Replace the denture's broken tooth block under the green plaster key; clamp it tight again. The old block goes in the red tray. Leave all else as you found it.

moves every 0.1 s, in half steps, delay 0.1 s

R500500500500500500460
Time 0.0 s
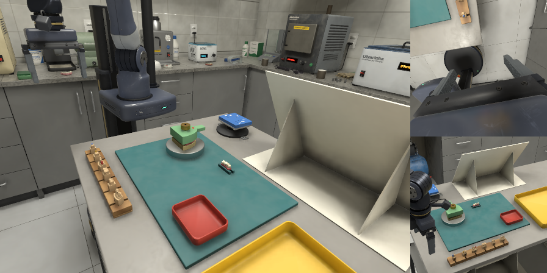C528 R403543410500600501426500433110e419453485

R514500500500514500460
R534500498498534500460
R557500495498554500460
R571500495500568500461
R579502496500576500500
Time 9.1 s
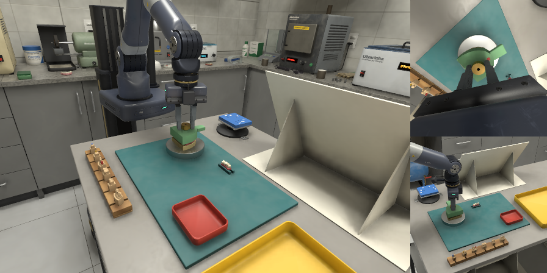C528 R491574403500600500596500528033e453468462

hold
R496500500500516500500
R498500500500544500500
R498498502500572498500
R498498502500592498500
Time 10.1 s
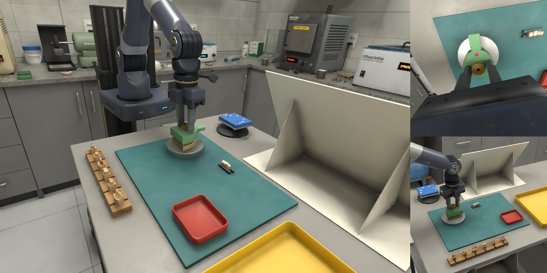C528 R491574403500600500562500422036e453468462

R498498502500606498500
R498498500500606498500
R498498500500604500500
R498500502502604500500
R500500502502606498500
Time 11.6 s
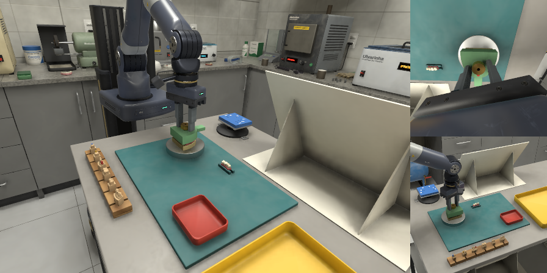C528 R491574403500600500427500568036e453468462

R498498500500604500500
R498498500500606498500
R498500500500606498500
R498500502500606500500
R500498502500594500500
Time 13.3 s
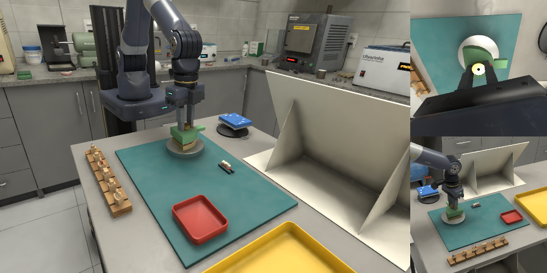C528 R491574403500600500565500576027e453468462

R498498502500456500500
R498498502500430500500
R498498502500410500500
R498498502500398500500
R498498502498394502500
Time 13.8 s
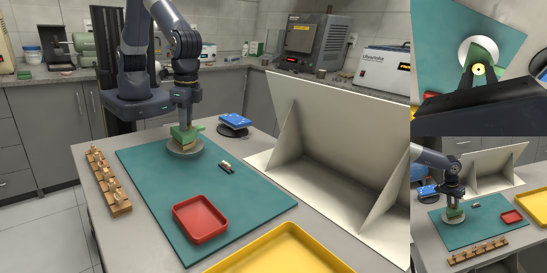C528 R491574403500600500522500597027e453468462

R498498502498394502500
R498498500500394500500
R498498500500396500500
R498498500498396500500
R498498500498394500500
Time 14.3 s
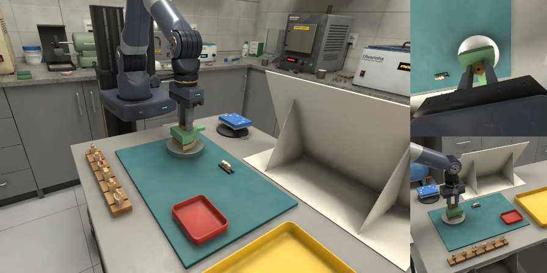C528 R491574403500600500431500572027e453468462

R500498500498394500500
R500498500500396500500
R500498500498394502500
R498498500498394502500
R498498500500394500500
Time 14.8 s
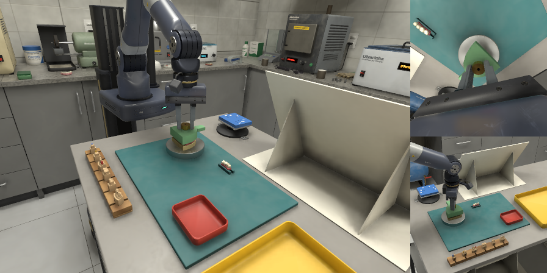C528 R491574403500600500402500480027e453468462

R500498500500396502500
R500498500498396502500
R500498500498396500500
R500498500498394500500
R500498500498394500500
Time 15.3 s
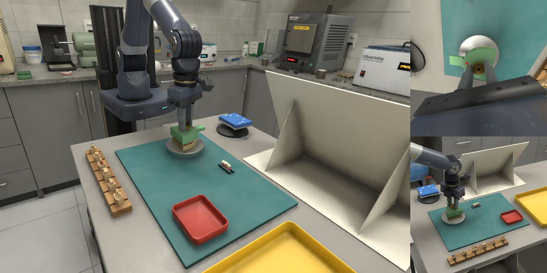C528 R491574403500600500463500407027e453468462

R500498500498396500500
R500498500498394500500
R500498500498396500500
R500498502498394500500
R500498502498394500500
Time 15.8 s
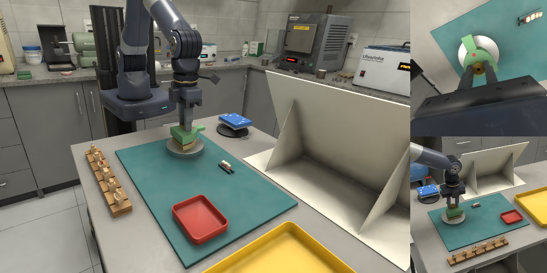C528 R491574403500600501558500419027e453468462

R500498502498394500500
R500498502498394500500
R500498502498406500500
R500498502500418500500
R500498502500444500500
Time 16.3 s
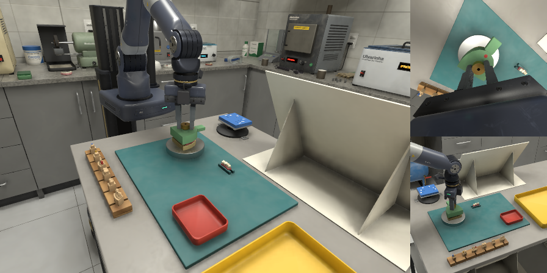C528 R491574403500600500600500502027e453468462

R498498502500474500500
R498498502500494500500
hold
hold
R500498502500500500510
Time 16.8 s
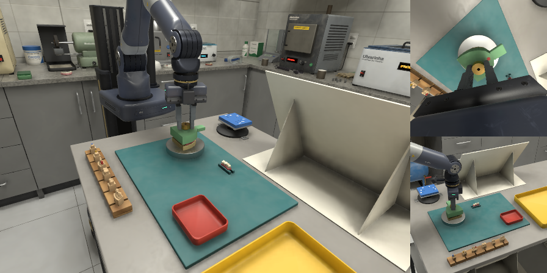C528 R491574403500600500596500528027e453468462

hold
hold
hold
R498500500500516500500
R498500500500544500500
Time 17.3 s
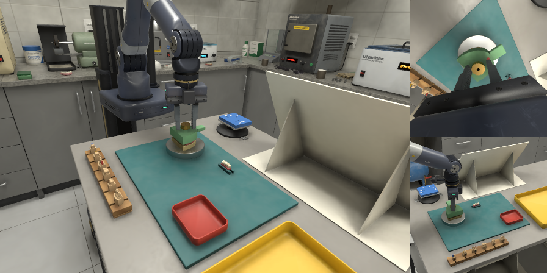C528 R491573403500600500596500526037e453468462

R498498500500570500500
R498498502500590500500
R498498502500600500500
R498498502500606498500
R498498500500606498500
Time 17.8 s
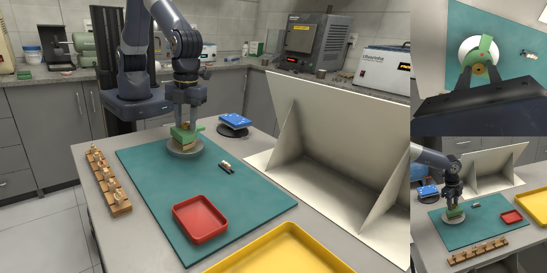C528 R491573403500600500587500451037e453468462

R498500500500604500500
R500500502500604500500
R500498502500606500500
R498498502500606498500
R498500500500604498500
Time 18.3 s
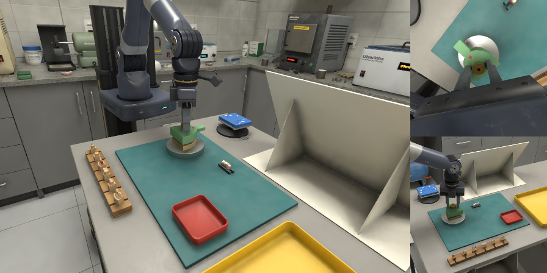C528 R491573403500600500507500400037e453468462

R498498500500606500500
R500498502502604500500
R500498502500606498500
R498500500500604498500
R498498502500606498500
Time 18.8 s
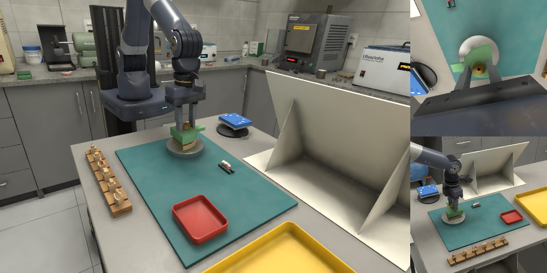C528 R491573403500600500420500440037e453468462

R498498502500604500500
R498498502500604500500
R500500500500604498500
R500500500500606498500
R498498500500606498500
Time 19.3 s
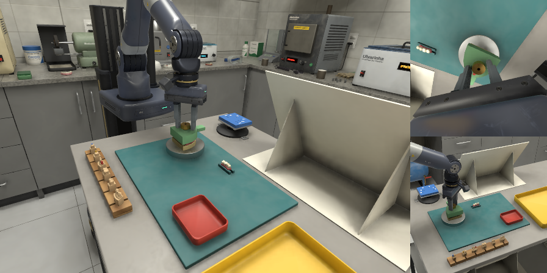C528 R491574403500600500406500534037e453468462

R498498502500606500500
R498498502500606500500
R500500502500604498500
R498498500500604498500
R498498500500602500500
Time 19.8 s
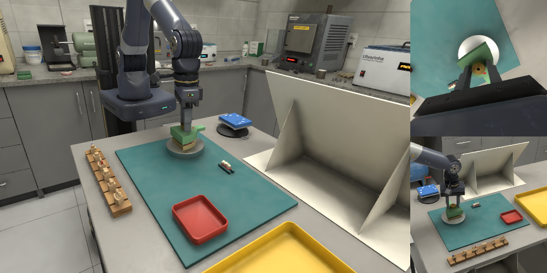C528 R491574403500600500479500598037e453468462

R498498502500604500500
R500500502500598498500
R498500500500582498500
R498498500500556500500
R500498502500524500500
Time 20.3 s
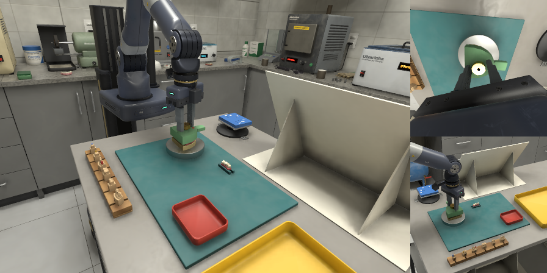C528 R491574403500600500560500580037e453468462

hold
R498500502500500500500
R498498500500500500484
hold
hold
hold
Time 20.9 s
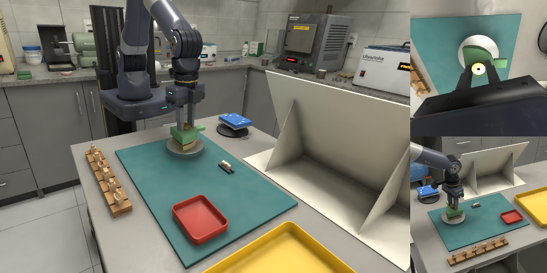C528 R491573403500600500565500576028e453468462

hold
hold
R498500502500484500500
R498500502500456500500
R498500502500430500500
R498500502500410500500
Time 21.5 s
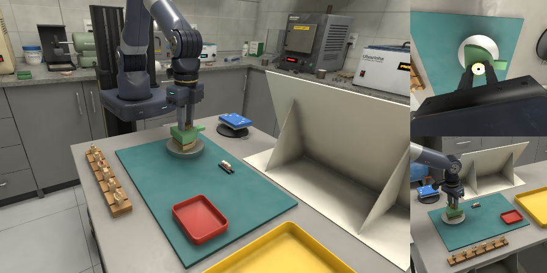C528 R491573403500600500553500585027e453468462

R498500502500400500500
R498500502498394500500
R498500502498394502500
R498500500500394502500
R498500500500392500500
